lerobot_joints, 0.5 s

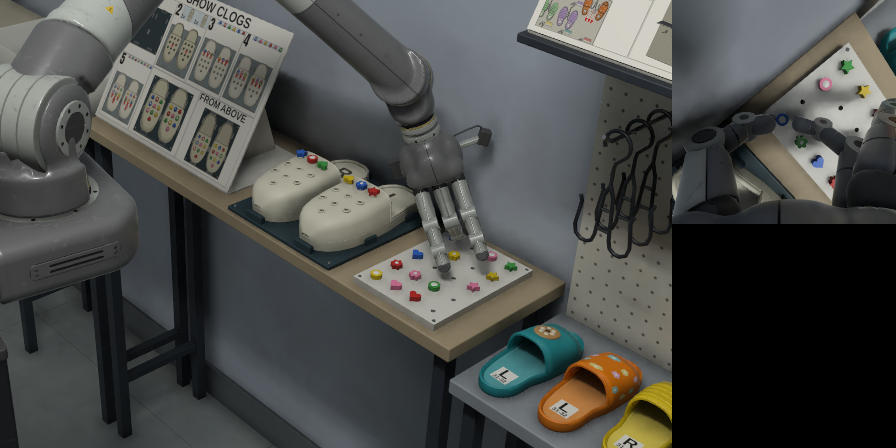R joints -33 60 -45 95 43 32 82, 723 -57 21, 29 -24 -93, -55 -84 5, 20, tips 0 -23 158, 30 123 159, 0 20 160, -30 125 156. Torso joints 774. Camera -350 -1234 941, 50 71 -50, 83 -56 4
{"j1.pos": -33.0, "j2.pos": 60.3, "j3.pos": -45.3, "j4.pos": 94.6, "j5.pos": 42.8, "j6.pos": 31.7, "j7.pos": 81.6, "grip.pos": 13, "thumb_x.pos": 0.0, "thumb_y.pos": -22.6, "thumb_z.pos": 157.9, "index_x.pos": 30.3, "index_y.pos": 122.7, "index_z.pos": 158.8, "middle_x.pos": 0.0, "middle_y.pos": 20.4, "middle_z.pos": 160.0, "ring_x.pos": -30.3, "ring_y.pos": 125.1, "ring_z.pos": 156.3, "t1.pos": 773.6}

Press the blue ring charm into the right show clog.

{"j1.pos": -32.4, "j2.pos": 61.3, "j3.pos": -44.3, "j4.pos": 94.3, "j5.pos": 43.9, "j6.pos": 30.6, "j7.pos": 81.6, "grip.pos": 13, "thumb_x.pos": 0.0, "thumb_y.pos": -22.8, "thumb_z.pos": 158.0, "index_x.pos": 30.3, "index_y.pos": 125.0, "index_z.pos": 157.3, "middle_x.pos": 0.0, "middle_y.pos": 20.6, "middle_z.pos": 160.2, "ring_x.pos": -30.3, "ring_y.pos": 124.3, "ring_z.pos": 156.4, "t1.pos": 773.6}
